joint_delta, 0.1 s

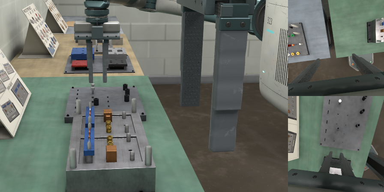R joints 96 51 -86 112 -84 96 -28, 555 -270 121, 0 1 -100, -100 0 0, 29. L joints 127 76 -96 108 -72 115 -145, 446 504 278, 0 0 -100, 0 -100 0, 128. Torso joints 664. Base. Camera 570 937 435, -12 -95 -29, -99 12 1

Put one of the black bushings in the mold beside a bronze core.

R484570485482475487409500 L500499500499500501500500 B500500500
